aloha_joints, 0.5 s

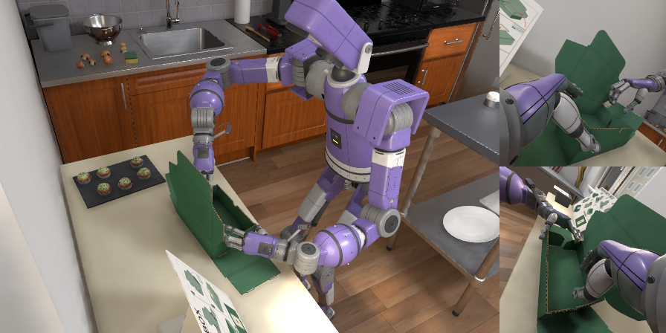R joints 98 49 -86 105 84 -42 -7, 510 -72 960, 5 10 -99, 50 86 11, 41, tips 15 19 124, 21 75 125, 4 75 125, -12 76 122. L joints 26 19 -2 91 106 -50 -22, 493 92 918, 5 -97 -26, -94 4 -35, 96, tips 15 15 122, 21 -101 126, 4 -105 125, -9 -102 121. Torso joints 458. Base. Camera 947 782 1772, -46 -65 -60, -84 54 5
[0.453, 0.324, -0.041, 1.584, 1.855, -0.879, -0.376, 1.00, 0.015, 0.015, 0.122, 0.021, -0.101, 0.126, 0.004, -0.105, 0.125, -0.009, -0.102, 0.121, 1.713, 0.855, -1.501, 1.826, 1.460, -0.738, -0.114, 0.43, 0.015, 0.019, 0.124, 0.021, 0.075, 0.125, 0.004, 0.075, 0.125, -0.012, 0.076, 0.122, 0.458, 0.000, 0.000, 0.000]

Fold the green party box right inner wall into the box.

[0.452, 0.331, -0.060, 1.559, 1.843, -0.871, -0.316, 1.00, 0.015, 0.014, 0.122, 0.022, -0.104, 0.125, 0.004, -0.104, 0.125, -0.012, -0.099, 0.122, 1.606, 0.998, -1.328, 1.709, 1.959, -0.824, -0.779, 0.43, 0.015, 0.019, 0.124, 0.021, 0.075, 0.125, 0.004, 0.075, 0.125, -0.012, 0.076, 0.122, 0.458, 0.000, 0.000, 0.000]
